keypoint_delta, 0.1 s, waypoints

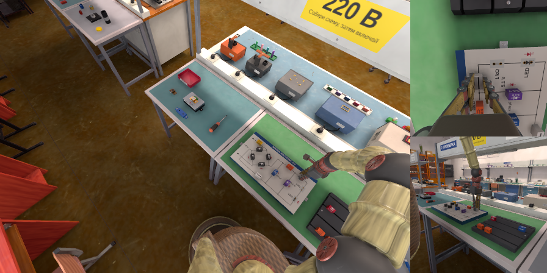R 567 1002 245, -1 100 -1, -72 -1 -70, 19. Base. Camera 1053, 0 89 45, 100 0 0

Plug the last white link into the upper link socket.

R500501499510500510491500491 B500500500
